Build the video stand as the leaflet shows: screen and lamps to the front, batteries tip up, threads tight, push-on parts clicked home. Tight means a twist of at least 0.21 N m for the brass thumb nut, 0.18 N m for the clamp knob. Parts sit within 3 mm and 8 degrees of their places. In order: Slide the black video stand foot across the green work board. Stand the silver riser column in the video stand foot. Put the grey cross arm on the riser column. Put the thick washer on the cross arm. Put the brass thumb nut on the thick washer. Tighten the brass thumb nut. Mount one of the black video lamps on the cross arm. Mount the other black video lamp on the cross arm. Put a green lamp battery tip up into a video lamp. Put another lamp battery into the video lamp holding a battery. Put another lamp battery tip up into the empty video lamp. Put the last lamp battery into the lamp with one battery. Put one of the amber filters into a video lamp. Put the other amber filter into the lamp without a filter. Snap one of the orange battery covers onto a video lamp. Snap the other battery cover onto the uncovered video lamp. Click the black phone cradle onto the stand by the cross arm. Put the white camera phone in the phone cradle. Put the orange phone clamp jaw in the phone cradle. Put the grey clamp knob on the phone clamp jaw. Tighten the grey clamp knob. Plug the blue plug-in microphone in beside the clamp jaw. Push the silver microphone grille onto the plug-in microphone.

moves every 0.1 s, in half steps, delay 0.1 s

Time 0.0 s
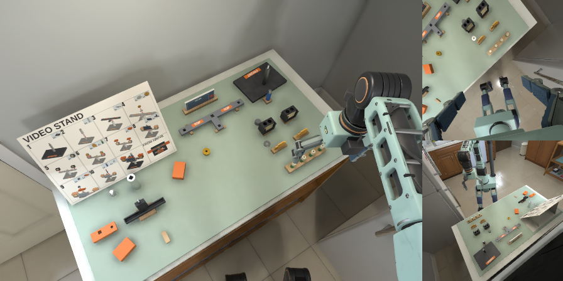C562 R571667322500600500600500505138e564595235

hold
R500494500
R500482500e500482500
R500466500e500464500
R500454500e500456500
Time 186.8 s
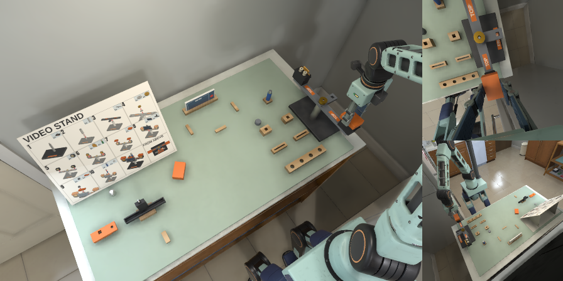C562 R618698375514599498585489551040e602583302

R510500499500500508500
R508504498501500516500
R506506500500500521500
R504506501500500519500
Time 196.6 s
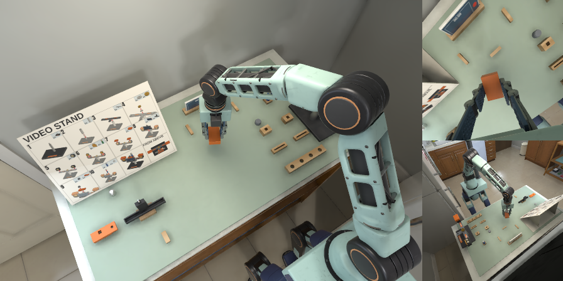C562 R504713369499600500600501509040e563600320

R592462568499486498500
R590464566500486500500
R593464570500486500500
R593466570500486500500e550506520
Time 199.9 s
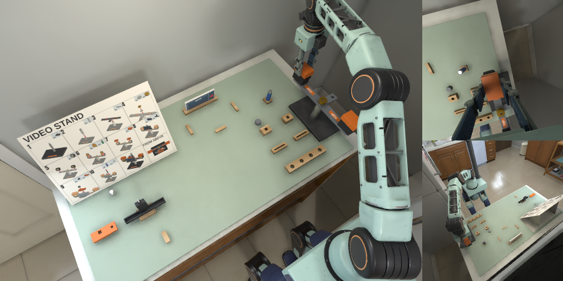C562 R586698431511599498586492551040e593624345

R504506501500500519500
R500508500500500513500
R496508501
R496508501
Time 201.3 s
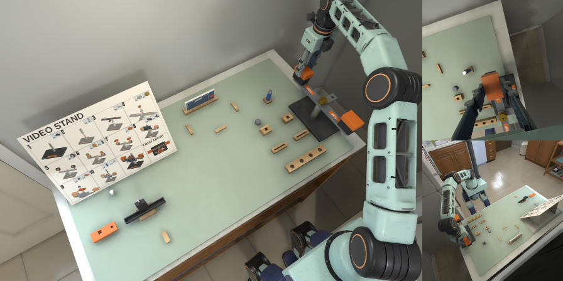C562 R586700431498600499586502551040e599623345

R498506501
R498504501
hold
hold
R498504501500500500511
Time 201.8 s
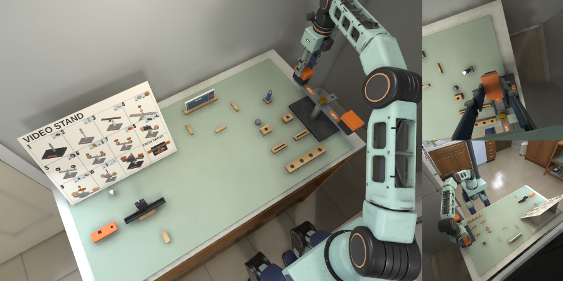C562 R586700431498600499586502551040e599623345

hold
hold
hold
hold
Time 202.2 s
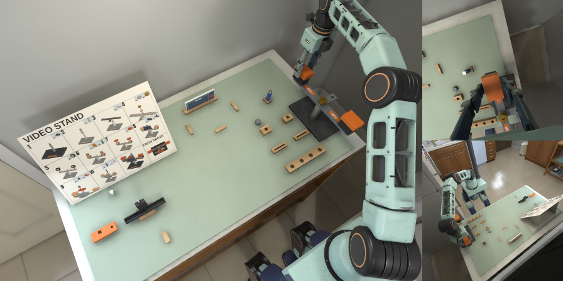C562 R586701431498600499586503551051e599623345

hold
R500484500
R497466499
R483452486
R465450469e497458476
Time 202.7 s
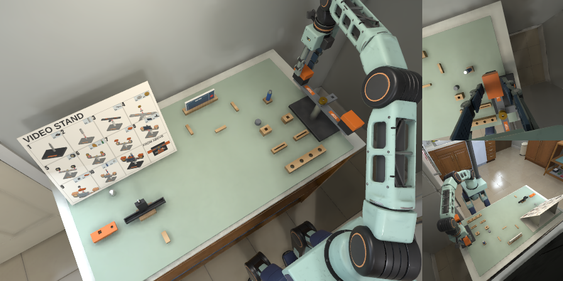C562 R586697431498600499586502551051e599622345

R440456447
R420466431
R409478423
R406486420
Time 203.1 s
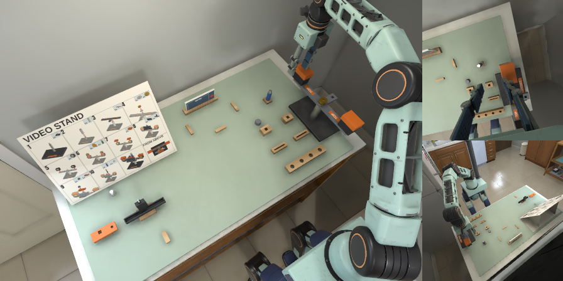C562 R571687418498600499586502551051e595606333

R406490420
R409492421
R409496421
R407498422
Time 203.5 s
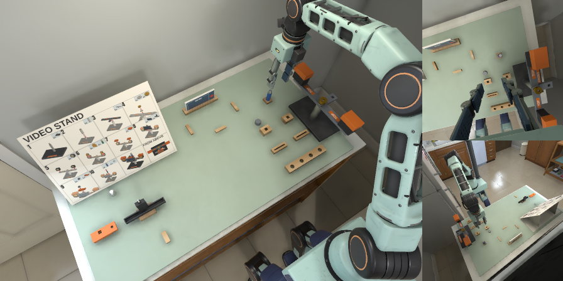C562 R553685403498600499586502551051e590598325

R406500420500498500500e473478468
R409502421e475482472
R409502421
R407504422498500501500
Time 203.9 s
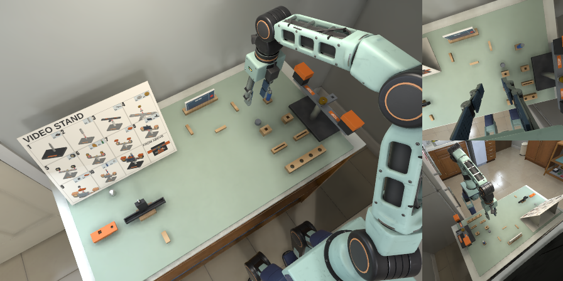C562 R530685383499600500586501551051e582591315

R409506421
R406508420
R408508420
R409508421
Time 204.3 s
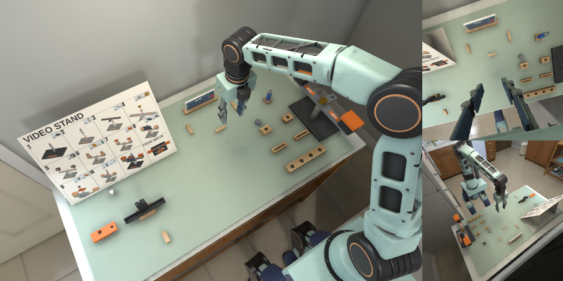C562 R512687367499600499586501551051e575590312

R409510421
R407512422500498500500
R407514422e451516496
R409516423e449520497
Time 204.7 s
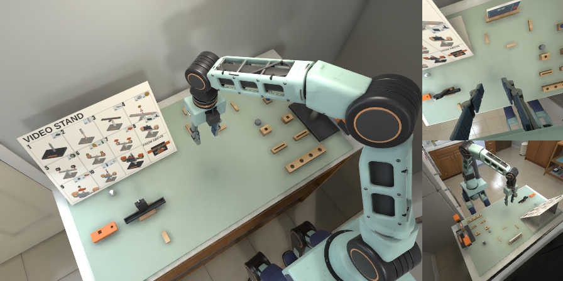C562 R492689350500600499586501552051e565592309

R411518423e443524492
R408518420e440528489
R408520420
R409524421
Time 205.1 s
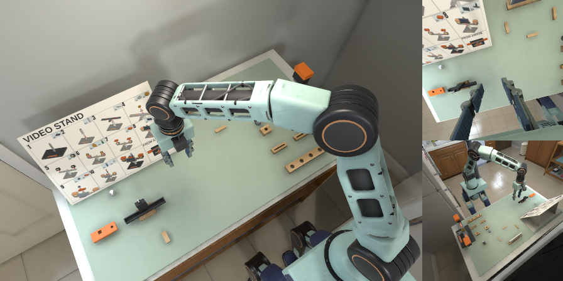C562 R472692333500600499585500552051e552597307

R409528423
R412534425
R422540432
R435542445
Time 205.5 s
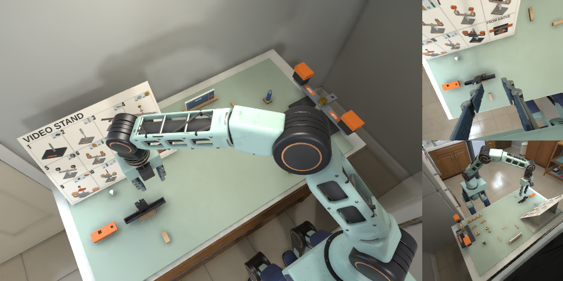C562 R450700314501600499585500552051e532610301

R455538464501500502500
R478532482
R492518494
hold
